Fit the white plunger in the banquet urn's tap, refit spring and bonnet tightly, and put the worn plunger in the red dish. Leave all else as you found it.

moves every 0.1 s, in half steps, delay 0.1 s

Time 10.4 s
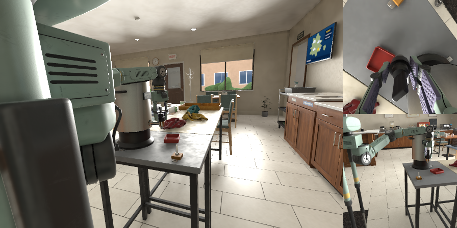C510 R484543467500600500408500461041e429493395

hold
hold
hold
R500500500500476500500
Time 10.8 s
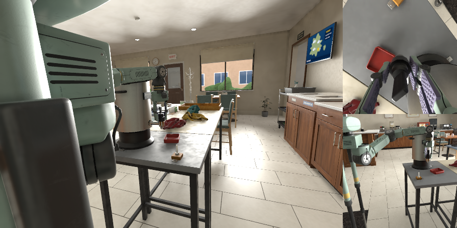C510 R484543467500600500408500461040e429493395

R500500500500450500500
R500500500500418500500
R501500502500396500500e501502502
R501500502500388500500
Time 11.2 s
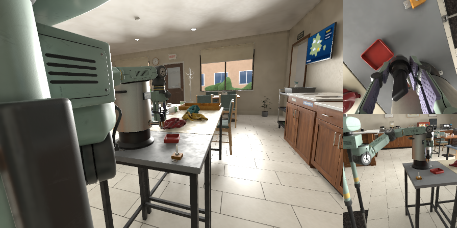C510 R484543467500600500433500426040e429492395

R501500502500386500500e501502502
R501500502500386500500e501504502
R501500502500386500500
R501500502500386500500e502500499
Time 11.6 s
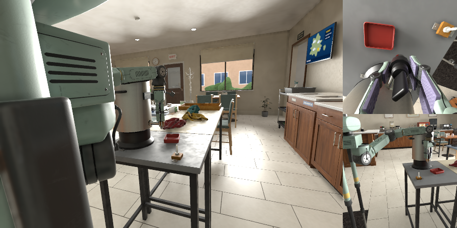C510 R484542466500600500509500400040e429493395

R501500502500384500500e501504502
R501500502500384500500
R502500504500386500500e503500501
R502500504500386500500e498508501
